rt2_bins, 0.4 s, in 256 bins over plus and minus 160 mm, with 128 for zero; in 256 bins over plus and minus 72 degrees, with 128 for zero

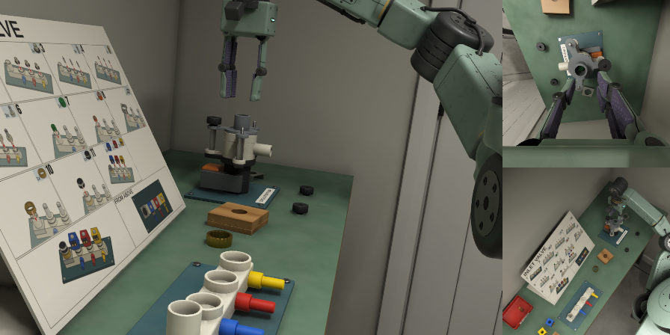R 631 -352 185, 0 0 -100, 99 -13 0, 38. Base. Camera 409 593 261, 19 -96 -21, -97 -22 10

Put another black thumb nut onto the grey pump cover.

0 67 103 98 128 128 138 175 128 128 128
